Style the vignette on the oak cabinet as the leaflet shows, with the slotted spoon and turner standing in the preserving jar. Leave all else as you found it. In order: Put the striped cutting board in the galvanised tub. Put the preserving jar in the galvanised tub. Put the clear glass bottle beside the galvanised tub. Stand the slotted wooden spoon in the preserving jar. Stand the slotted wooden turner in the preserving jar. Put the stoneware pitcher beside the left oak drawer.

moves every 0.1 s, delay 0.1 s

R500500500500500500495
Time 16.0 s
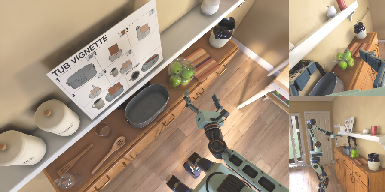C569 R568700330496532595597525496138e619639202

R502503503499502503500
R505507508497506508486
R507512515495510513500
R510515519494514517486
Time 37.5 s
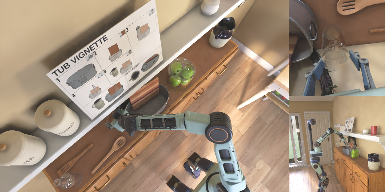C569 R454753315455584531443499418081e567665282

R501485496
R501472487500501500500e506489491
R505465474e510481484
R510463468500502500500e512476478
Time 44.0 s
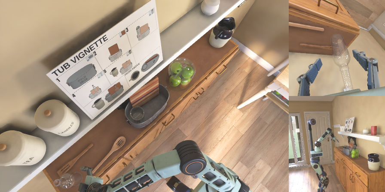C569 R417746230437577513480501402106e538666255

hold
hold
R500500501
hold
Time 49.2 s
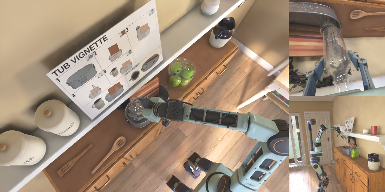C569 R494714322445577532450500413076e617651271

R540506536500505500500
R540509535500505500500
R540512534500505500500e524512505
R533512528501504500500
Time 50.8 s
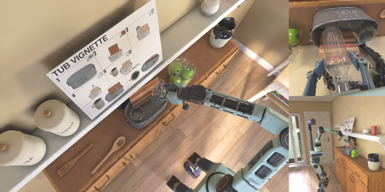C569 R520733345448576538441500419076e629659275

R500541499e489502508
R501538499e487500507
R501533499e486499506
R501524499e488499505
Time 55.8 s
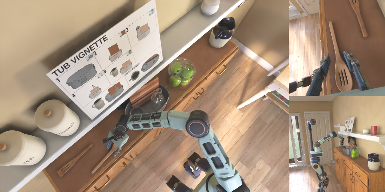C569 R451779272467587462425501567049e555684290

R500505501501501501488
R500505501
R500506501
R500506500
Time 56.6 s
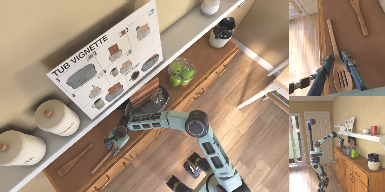C569 R451782272466587463426500567034e554685290

hold
hold
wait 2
R500500500500500500464
hold
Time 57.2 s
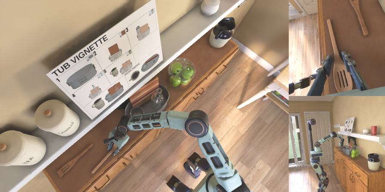C569 R451782273466586463426500567036e554685290

hold
hold
hold
hold
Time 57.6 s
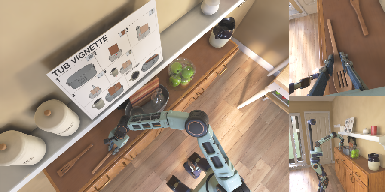C569 R451782273466586463426500567024e554685290

R500495500
R501484500501500499500
R505473502505498498500
R512465506513494497500
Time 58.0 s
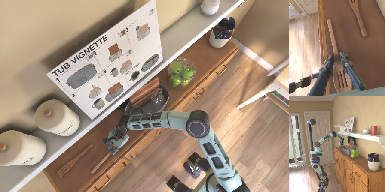C569 R452776273467588466425498566023e555680288

R519463510519491495500
R522462515522489494500e509461470
R523461518523489494500
R523460521523489494500
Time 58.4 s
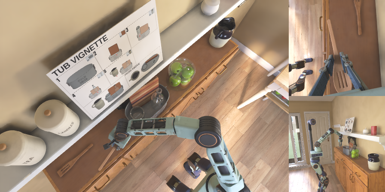C569 R461759279477597490416485552023e559663275

R523457522523489494500
R522456523523489495500
R521456523523490495500e516476471
R521454522522490495500
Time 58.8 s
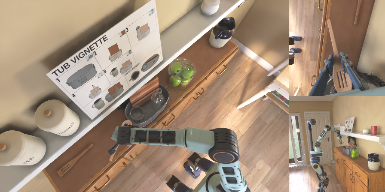C569 R471740288483596521408477531023e566650261

R521455521521490494500
R520455521521490495500
R520456520522490495500
R521457520522490495500
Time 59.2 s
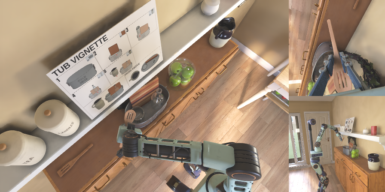C569 R479723296485588544403477512023e572644251

R521458521523490495500
R521463523523490494500
R520471525523490495500
R519480527522490495500
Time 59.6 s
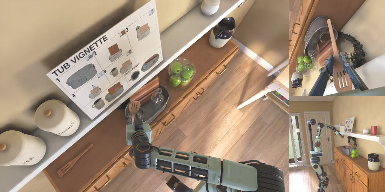C569 R489705307482567572402487488023e584637234

R517487526520490496500
R513493520515493497500
R508497512510496498500
R503499505
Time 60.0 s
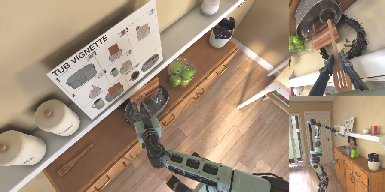C569 R495701316476550583403496474023e588635228

R501500502501500499500
hold
R500500500500500500500
R500505499
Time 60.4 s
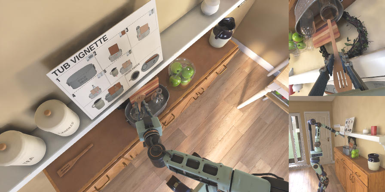C569 R495701316476549584403497474023e588635228

R501517500
R501530502
R501540503500499499500
R499544502500499497500
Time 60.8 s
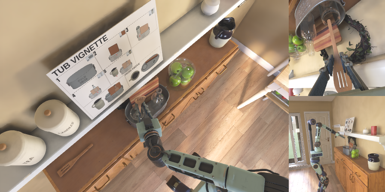C569 R495712317476549584403498474023e585636233

R495543501499500495500e480509535
R491543501499500493500
R487540502499500490500
R484534501499500489500
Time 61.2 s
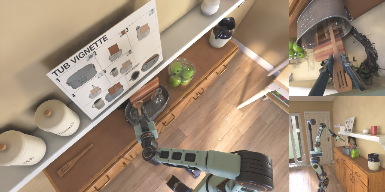C569 R492730318482552583404508474023e575642249

R483529501499500489500
R484524501499499489500
R487518501499499490500
R490512500499500493500
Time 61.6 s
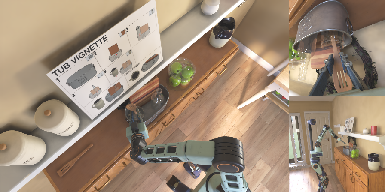C569 R485741318490556582406523473023e563650258

R494506500
R499503500500500499517
hold
hold
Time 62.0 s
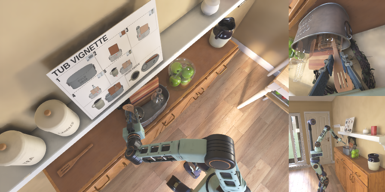C569 R484743318493556582407526474033e560652259

hold
R500499500
hold
hold
hold
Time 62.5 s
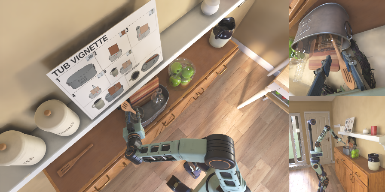C569 R484743318492556582407526474040e560652259

R504499488
R508497476499499499503
R510496473497496495500
R512498478493492489506
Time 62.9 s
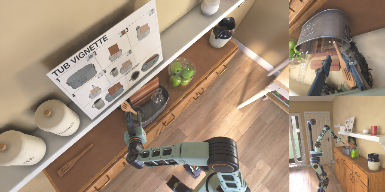C569 R486742310492558581409528470043e562649255

R514500488490489484500
R513500496489486481503e519493501
R514501500488485480500e517496506
R515501502488486480504
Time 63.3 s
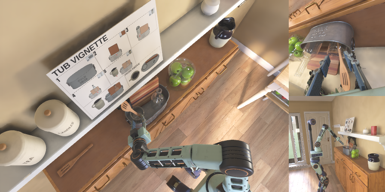C569 R492742307494572569427544448050e571645255

R515501502488486480500
R516501501488485480504
R516501501488485480500
R516501502489486480504
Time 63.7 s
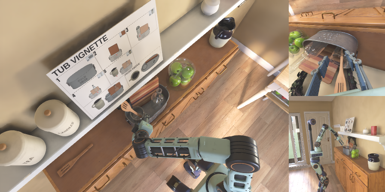C569 R499742308504584555455550426058e575645258

R516501502489485479500
R517501502489485480503e498511519
R517500502488486480500
R517501502488486479504
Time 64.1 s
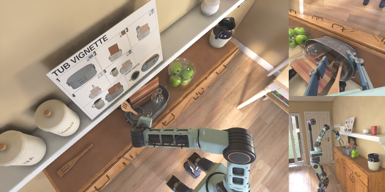C569 R507742308519589542487545412065e574650266

R516501501489485479500
R516501501489485480500
R516500502489486480500
R516500502489486480500
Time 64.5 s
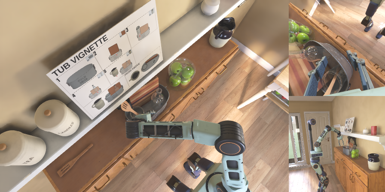C569 R514743309538586533519527406070e569655272

R516500502489485480500
R515500502490486481500e488515512
R512500501492490485500
R508500501494493490500
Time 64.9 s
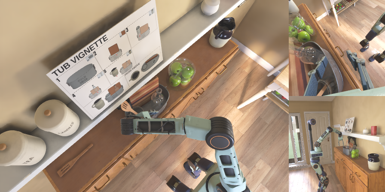C569 R520743309554579529542504409070e565661277

R504500500498496495500
R501501500500499498500
hold
R500500500
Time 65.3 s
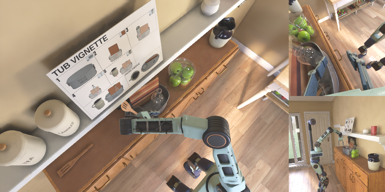C569 R521743310557577529545500411070e563662277

hold
B501502501
B502505502
B503508503
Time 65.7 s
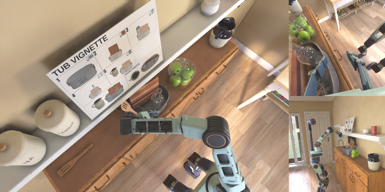C569 R520743309557577529545500411070e562662277

B503511504
B504514506
B506517508
B507521509
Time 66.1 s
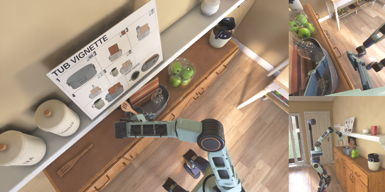C569 R513743305557577530547500412070e556662273

B508523509
B509526510
B510528512
B510530513
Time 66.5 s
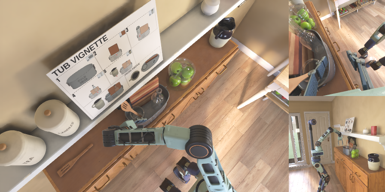C569 R499743297556577532550500413070e543662267

B510532514
B511534514
B512535515
B512537515
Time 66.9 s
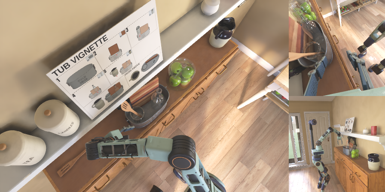C569 R482743285554577534553500415070e528662257

B512539516
B513539516
B513539516
B513539517
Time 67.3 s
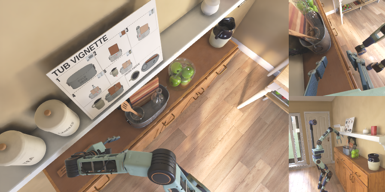C569 R463743271552577537557500418070e509662245

B513539517
B513539517
B512539516
B512537515
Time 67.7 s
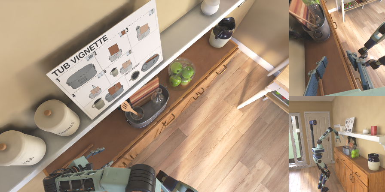C569 R446743258551577539561500421070e496662236

B512536515
B511534514
B511533514
B511531513
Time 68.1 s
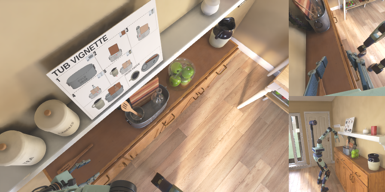C569 R430743244549577541564500423070e481662224

B510529512
B509527511
B508524510
B507521509
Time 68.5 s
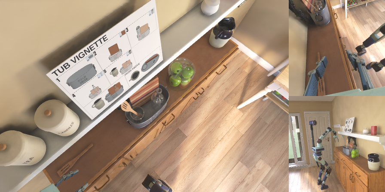C569 R416743231547577543567500426069e466662211

B506519508
B505515506
B504512505
B503508504
